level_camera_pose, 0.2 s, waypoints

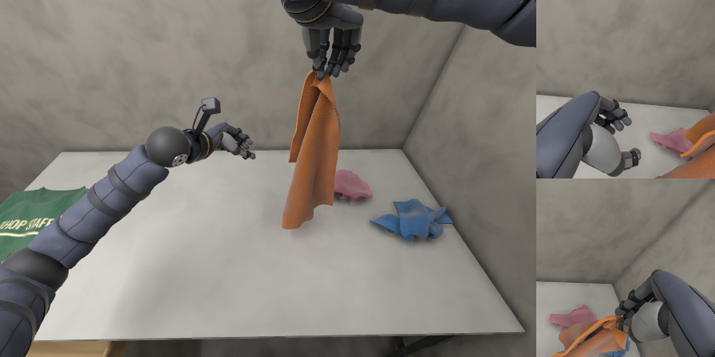R 103 162 455, 16 96 21, 61 -26 75, 0, tips 12 36 125, 21 51 126, 4 52 126, -12 47 121, -28 49 109. L -49 363 471, 73 66 20, 24 3 -97, 35, tips 15 -22 124, 21 -72 125, 4 -72 125, -13 -73 122, -28 -75 109. Base. Head 0 45. Camera 1495, 0 71 71, 100 0 0
R526540364516596521561474575000t500500500i500500500m500500500r500500500l500500500 L488591368573566520524503403035t500500500i500500500m500500500r500500500l500500500 B500500500 E500500

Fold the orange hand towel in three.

R526540364517596520564474573000t507534484i498480490m501489494 L489591368573565521527500404036i500500499
